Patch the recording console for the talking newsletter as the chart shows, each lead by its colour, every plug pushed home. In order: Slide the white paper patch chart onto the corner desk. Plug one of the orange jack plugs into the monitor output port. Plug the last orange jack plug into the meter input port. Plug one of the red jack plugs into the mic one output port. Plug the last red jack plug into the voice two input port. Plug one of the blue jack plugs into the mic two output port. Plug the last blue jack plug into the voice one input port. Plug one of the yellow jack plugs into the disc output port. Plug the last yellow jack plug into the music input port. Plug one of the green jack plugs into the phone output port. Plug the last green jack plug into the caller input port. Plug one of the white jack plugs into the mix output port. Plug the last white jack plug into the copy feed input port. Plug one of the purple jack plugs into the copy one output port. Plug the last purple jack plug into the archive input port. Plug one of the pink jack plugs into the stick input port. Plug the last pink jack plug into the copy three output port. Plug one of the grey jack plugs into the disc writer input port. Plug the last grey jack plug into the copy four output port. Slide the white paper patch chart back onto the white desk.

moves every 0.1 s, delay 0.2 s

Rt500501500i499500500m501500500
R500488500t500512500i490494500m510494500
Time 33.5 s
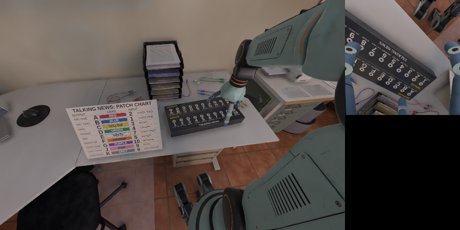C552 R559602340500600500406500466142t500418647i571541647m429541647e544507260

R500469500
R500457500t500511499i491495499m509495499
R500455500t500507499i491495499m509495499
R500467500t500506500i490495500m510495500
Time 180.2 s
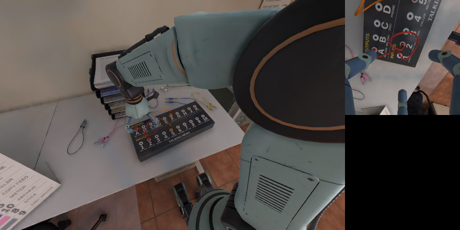C552 R465607325500600501520501402097t500444647i549528647m451528646e530512274

hold
hold
hold
hold
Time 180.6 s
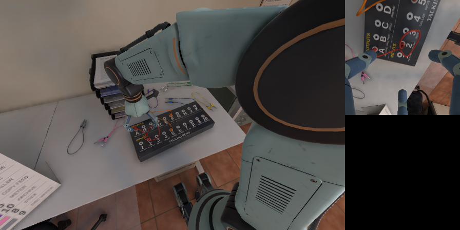C552 R465606325500600500520500402097t500444647i549528647m451528646e530512274

R501501503t500502500i499499500m501499500
R505502515t500512500i489494500m511494500
R509504529500501500500t500512500
R513506543499503501500t500510500i490494500m511494500
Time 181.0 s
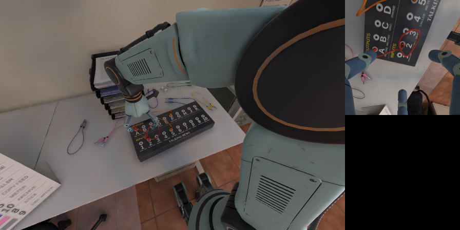C552 R466606326500600500520500402095t500445647i548528647m452528646e529513275

R516507553499505501500t500511500i490494500m510494500
R518508558499506502500t500512500i490494500m510494500
R519508560499506502500t500512500i490494500m510494500
R519508560500506502500t500513500i489494500m510494500
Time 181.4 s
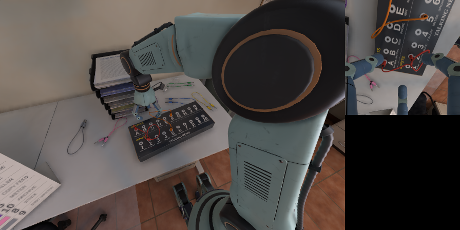C552 R472609346498600498514499401065t500460647i535520647m465521647e526518286

R519509562501507503500t500513500i489494500m510494500
R518509561501507503500t500511500i489494500m510494500
R519509560501507503500t500506500i495497500m504497500
R519511561501507503500t500503500i495497500m504497500
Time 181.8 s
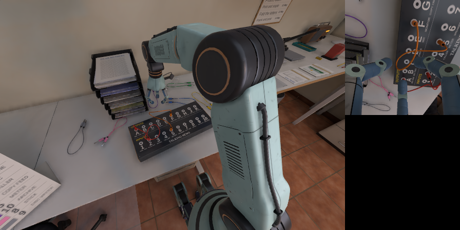C552 R480613372494600497505498400036t500476647i523513647m476514647e524530302

R519515560501507503500t500503499i496498499m503498499
R518523557502507503500t500509496i489494495m511494495
R515532549502506503500t500500499i499499500m502499500
R509544531502504503500t500498501
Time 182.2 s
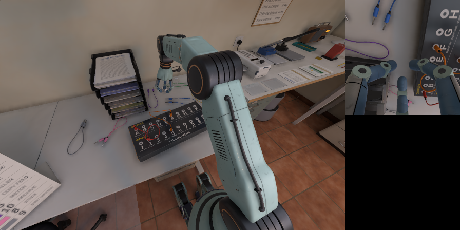C552 R489619399490599498494498400024t500481646i517510646m482510646e525550320

R503553514502503502500
R501549504502503501500
R499538501i501501500
R499521500
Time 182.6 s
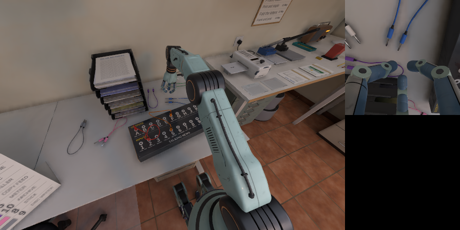C552 R493639410486599501488499401022t500481647i516509646m483509646e526563328

hold
hold
hold
hold
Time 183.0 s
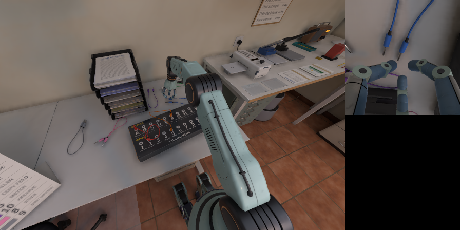C552 R493646410486599502488500401023t500481647i517510646m483509646e526564328

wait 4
Rt500489500i491495501m509495501
hold
Ri491495500m509495500
hold
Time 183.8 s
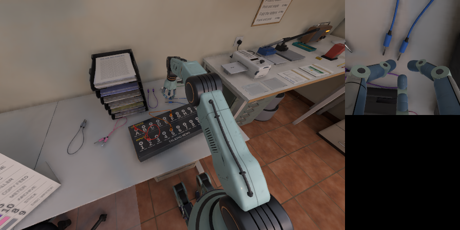C552 R492646410486599502488500401021t500473647i512507648m488507648e526564328

hold
hold
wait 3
R505516498
R509533496
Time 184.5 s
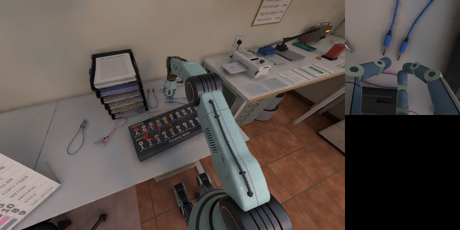C552 R492646410486599502488500401016t500470647i507504647m492504647e526564328

R507540497
R503537498
R501523499
hold
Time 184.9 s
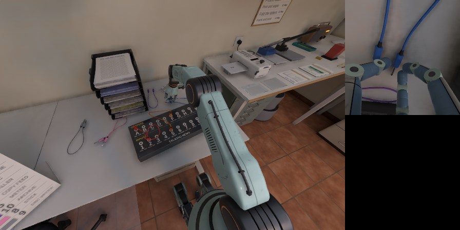C552 R495662409486599502488500401016t500470647i507504647m492504647e526568330

hold
Ri502501501
Rt500505500i497498500m504498499
R500504500
hold
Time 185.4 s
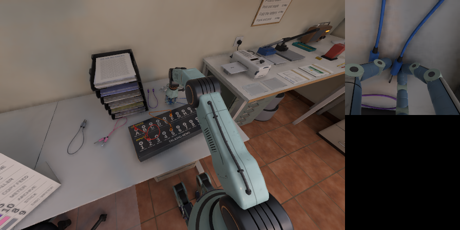C552 R495663409486599502488501401015t500470646i506504646m492504647e526568330

R499505500t500505500
Rt500501500i499500500
Rt500507498i492495495m511495494
Rt500513494i484491488m519490487
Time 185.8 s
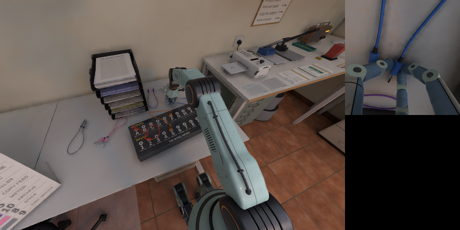C552 R495663409486599502487501401010t500475647i505503646m492503648e526568330

Rt500517492i479488484m524487482
hold
hold
R500501500
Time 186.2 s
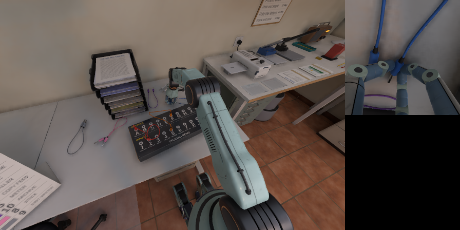C552 R495663409486599502487500401007t500478645i504501645m494502646e526569330

R500488500
R500470500
R500452500
R500441500
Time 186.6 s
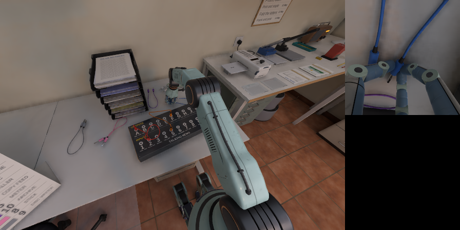C552 R495659409486599502487500401006t500478645i504501645m494502646e526565329

R500436499498498498500
R498435497497496495500
R494439487495493491500
R489446474494491487500
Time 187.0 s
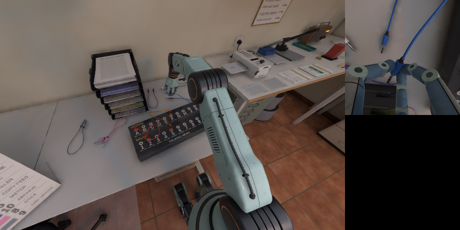C552 R495633409488599500489499401006t500477645i504501645m493502646e526558325

R483459459491489482500
R478474446489488477500
R474487439491487474500
R473494437495486473500
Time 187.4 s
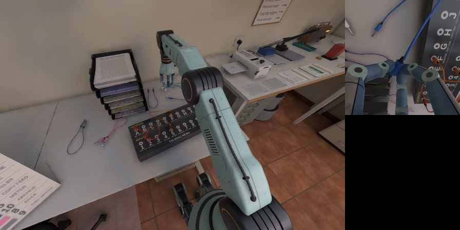C552 R490612395510599490502490401006t500477645i504501645m493502646e516555320

R472495438500486473500
R469492438504486472500
R465485444508487473500
R461481450511487475500
